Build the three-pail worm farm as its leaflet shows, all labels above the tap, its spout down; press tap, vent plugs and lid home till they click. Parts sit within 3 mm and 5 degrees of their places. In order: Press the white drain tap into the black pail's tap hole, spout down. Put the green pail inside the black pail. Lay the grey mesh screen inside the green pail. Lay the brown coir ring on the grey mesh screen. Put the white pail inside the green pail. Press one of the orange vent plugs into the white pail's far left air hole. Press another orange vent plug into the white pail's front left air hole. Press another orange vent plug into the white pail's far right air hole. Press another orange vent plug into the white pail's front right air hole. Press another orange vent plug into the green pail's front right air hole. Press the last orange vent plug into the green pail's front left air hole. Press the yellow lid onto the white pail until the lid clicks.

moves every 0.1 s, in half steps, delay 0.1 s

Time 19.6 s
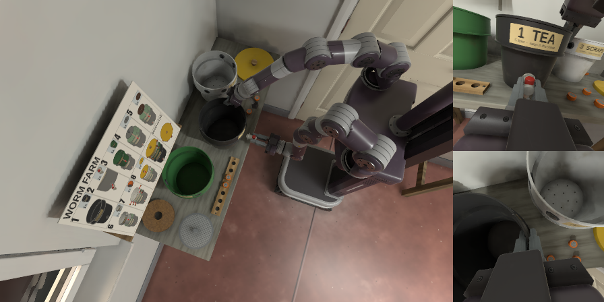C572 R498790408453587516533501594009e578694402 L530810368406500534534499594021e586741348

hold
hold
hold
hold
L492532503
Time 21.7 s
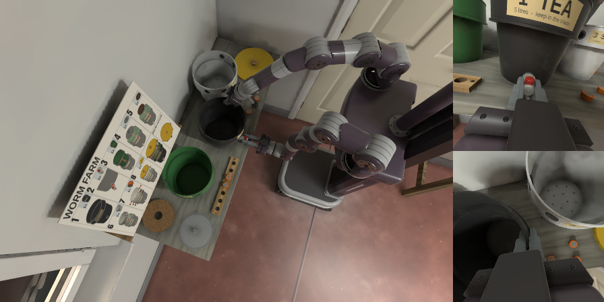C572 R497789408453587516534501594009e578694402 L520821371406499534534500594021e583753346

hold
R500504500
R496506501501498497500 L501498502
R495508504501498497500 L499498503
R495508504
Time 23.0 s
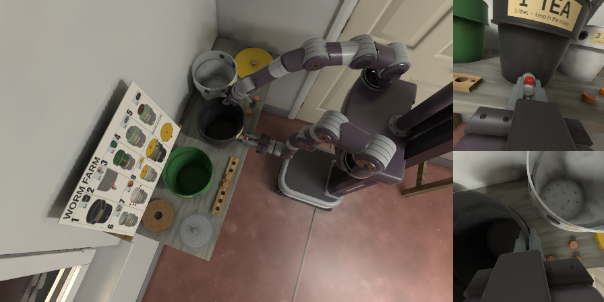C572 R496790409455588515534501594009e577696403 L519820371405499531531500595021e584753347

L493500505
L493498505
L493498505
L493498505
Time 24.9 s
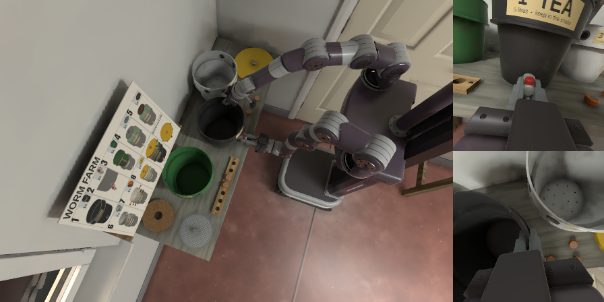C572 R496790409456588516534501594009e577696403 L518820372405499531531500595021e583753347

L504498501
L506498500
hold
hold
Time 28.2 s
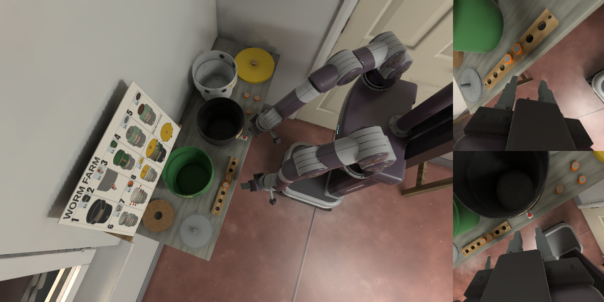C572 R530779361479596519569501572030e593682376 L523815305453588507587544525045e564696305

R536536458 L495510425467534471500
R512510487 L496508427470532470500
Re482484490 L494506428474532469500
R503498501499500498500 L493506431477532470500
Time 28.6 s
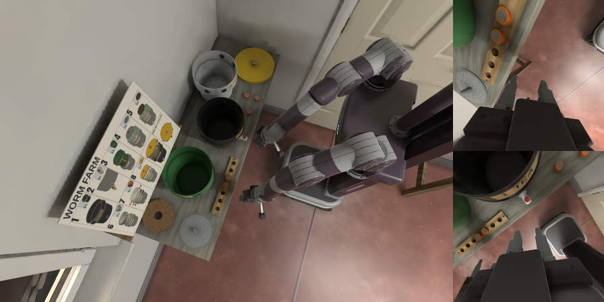C572 R535784355482597519573500569030e593686372 L522818289475597497597524492045e557695298

R503498501 L493506439480528473500
L496506446483524476500
L500504451486524479500
L499502466490518484500
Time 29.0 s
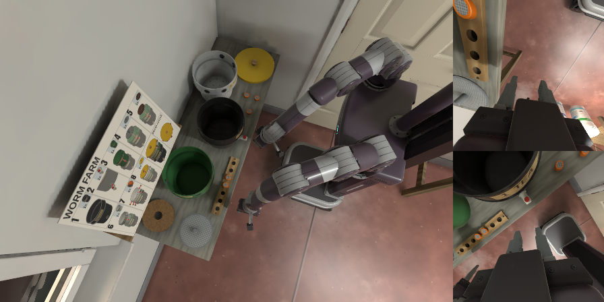C572 R535784355483597519573500569030e593686372 L521819277491599489596506473045e549695293

hold
hold
hold
hold
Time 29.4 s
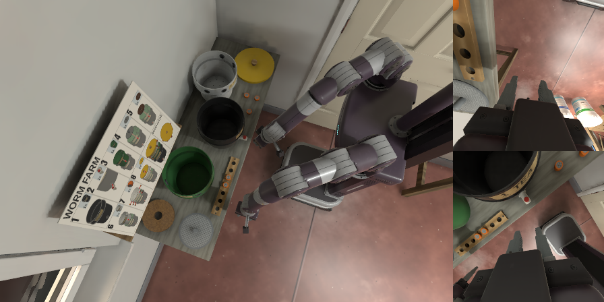C572 R535784355483597519573499569030e593686372 L521820274495599487594500467045e548697292

R503494501 L503492501
R503480501e499486498 L503478501e500484500
R503464501e499470498 L503464501e500468500
R503452501e499460498 L503454501e500460500
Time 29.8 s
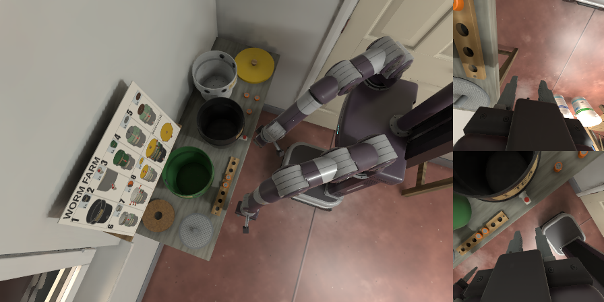C572 R535780355483597519573500569030e593682372 L520815274495599487594500467045e548693292

R503452501e500460500 L503452501e500458500
R503460501e499464498 L503458501e500462500
R503470501e497470497 L503470501e497474499
hold
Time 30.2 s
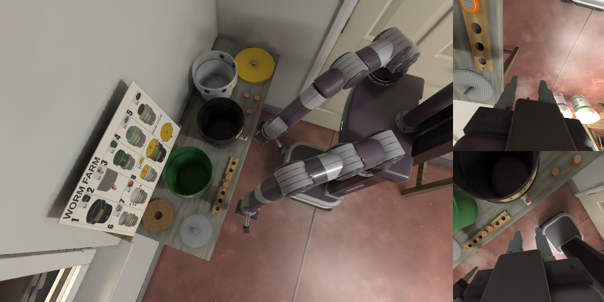C572 R535771355483597519573499569030e593673372 L521807274495599487594500467045e548684292

hold
hold
hold
hold
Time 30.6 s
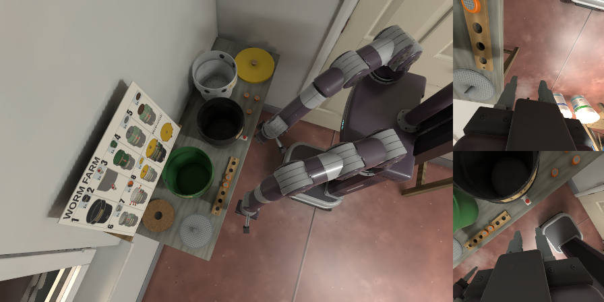C572 R535771355483597519573499569030e593673372 L520807274495599487594500467045e548684292

B501501500
B507505500
B517513499
B527521499
B536527499
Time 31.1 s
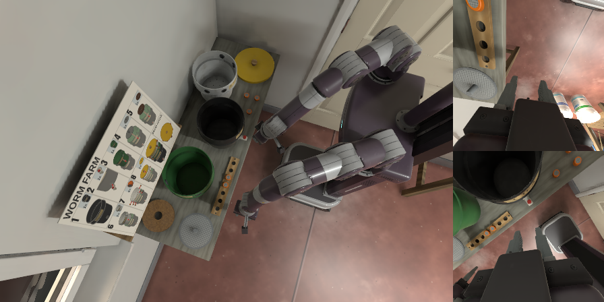C572 R530770354482597519573500569030e584673369 L515806272495599487594501467045e540685289

B543532499
B548536498
B549537498
B548536498
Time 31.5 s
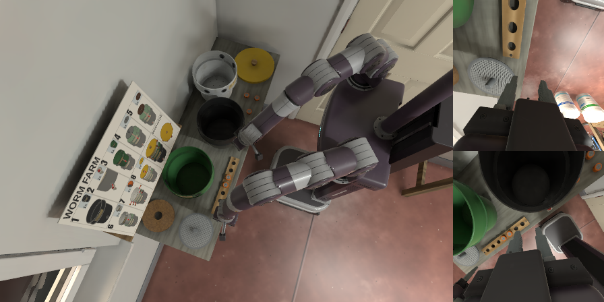C572 R508771348483597519573499568030e567673364 L494807266495599487594500467045e522685284

B545533498
B540530499
B531524499
B522517499
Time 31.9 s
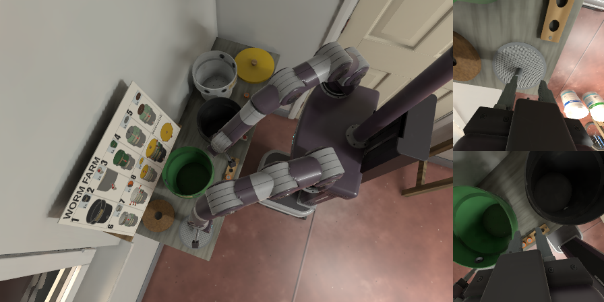C572 R484771341483597519573499568030e543673357 L469807260495599487594500466045e498684277

B512509499
hold
hold
hold
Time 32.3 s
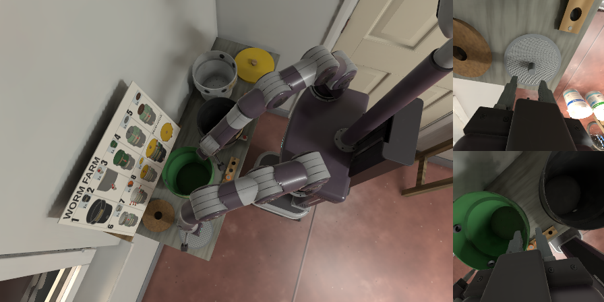C572 R477771339483597519573499568030e536672355 L462807258495599487594500466045e490684275

hold
hold
hold
hold
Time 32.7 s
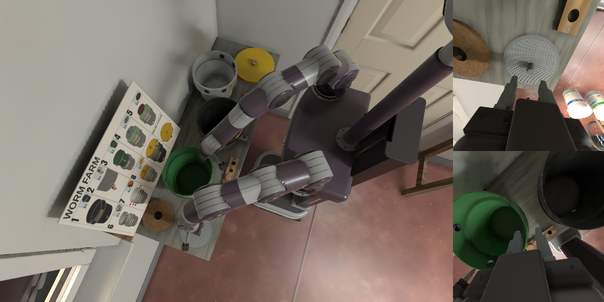C572 R477771339483597519574499568030e536673355 L462807258495599487594500466045e490684275

hold
hold
hold
R491526503
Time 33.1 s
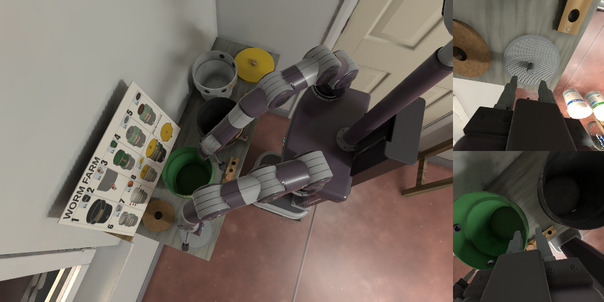C572 R478771339483597519574500568030e536673355 L462807258495599487594500466045e490684275

R483554506
R487560505501498502500
R492554503499498503500
R501550502
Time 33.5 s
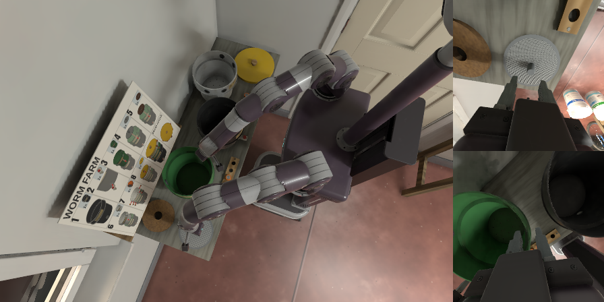C572 R475780340483597520573499568030e533681355 L462807258495599487594500466045e490684275

R504546501
R503526501
R503506501
hold
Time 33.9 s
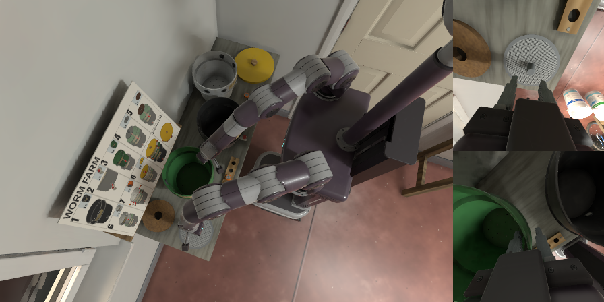C572 R474790340483597519573500568030e532689354 L462807258495599487594500466045e490684275

hold
R503498501500500500470
hold
hold
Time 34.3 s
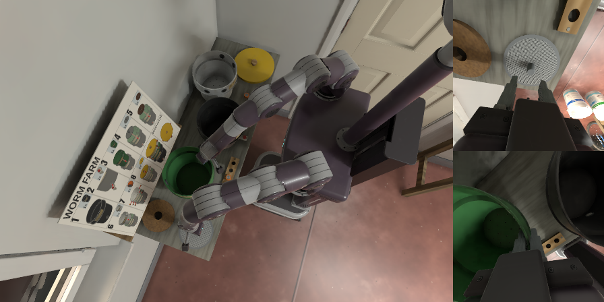C572 R474790340483597519573500568008e532689354 L462807258495599487594500466045e490684275

hold
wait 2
R511456502498496501500
R523416504498488501500
R539414507497478499500
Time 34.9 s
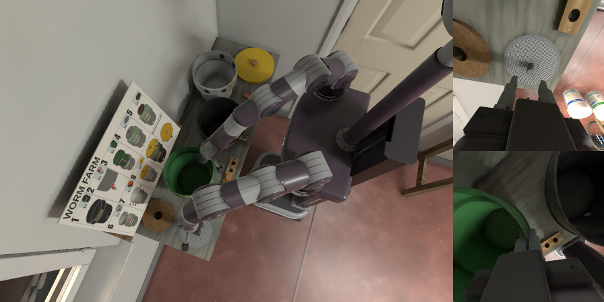C572 R475786340483597519572499569008e532685355 L462807258495599487594500466045e490684275

R555430512498472494500
R558438513498468494500
R552442513499466496500
R543440514499466496500
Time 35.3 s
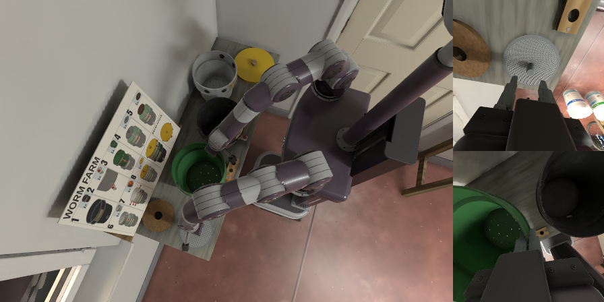C572 R485770342482597513555499583008e540666358 L462807258495599487594500466045e490684275

R533434516499466496500
R518426519499466498500
R505420519497464499500
R492414524497464499500
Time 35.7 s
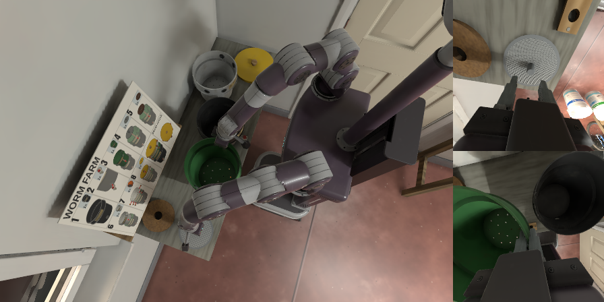C572 R492757345482598507530498595008e548652364 L462807258495599487594500466045e490684275

R482416532498466501500
R480430544496466501500
R482448556497466503500
R487468569499466504500
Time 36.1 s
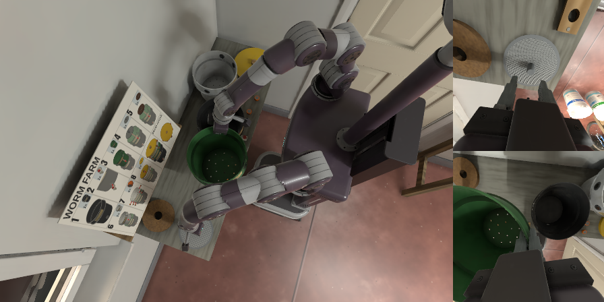C572 R489740352483598500502500600008e552642372 L462807258495599487594500466045e490684275

R491486582499466503500
R493496586497466503500
R493500586497466503500
R488500583499466504500
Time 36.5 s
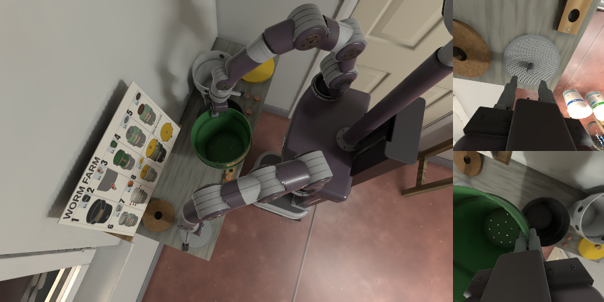C572 R486736371482598493471502596008e553639385 L462807258495599487594500466045e490684275

R480500580499466504500
R469500577498466505500
R458500577498466507500
R453500575498466507500
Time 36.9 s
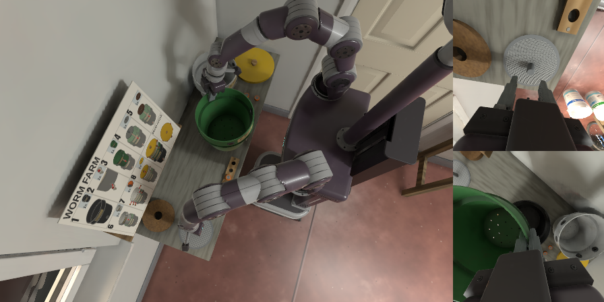C572 R480737388482597486446502584008e547643394 L462807258495599487594500466045e490684275

R454500568498468507500
R473498542498482505500
R494496513499496503500
hold
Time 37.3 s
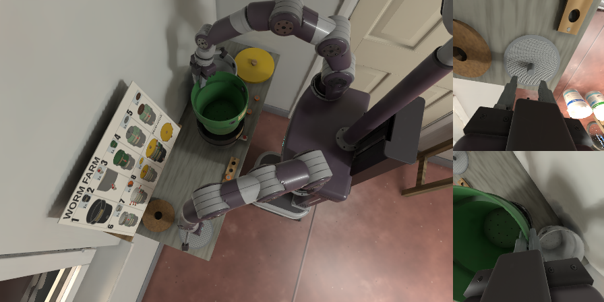C572 R471738400481597482431500572008e543647400 L462807258495599487594500466045e490684275

R506496498500500500500
hold
R503502501
R500520500499500496500
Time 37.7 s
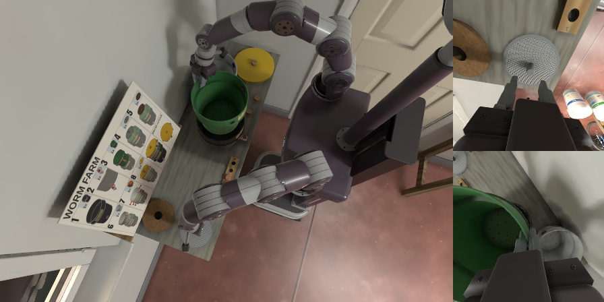C572 R472737400481597483431499572008e543647399 L462807258495599487594500466045e490684275

R497540497
R497556497
R501566497
R506572500
